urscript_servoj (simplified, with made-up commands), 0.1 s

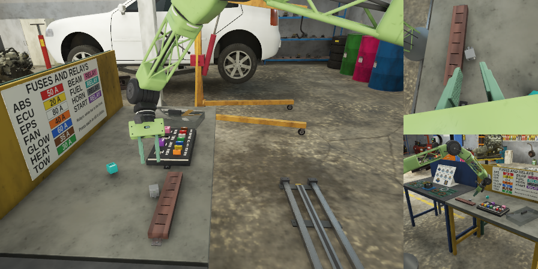R joints 5 69 71 27 70 -151, 954 22 85, -39 46 -80, 77 64 0, 38. Torso joints 816. Base. Camera 484 572 510, 42 -81 -42, -89 -45 -2
servoj([0.0906, 1.2030, 1.2414, 0.4675, 1.2240, -2.6383])
rq_move(163)
set_torso([0.816])
set_base([0.000, 0.000, 0.0000])

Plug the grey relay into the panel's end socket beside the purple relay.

servoj([0.0790, 1.2384, 1.2414, 0.4990, 1.2397, -2.6690])
set_base([0.000, 0.000, -0.0004])
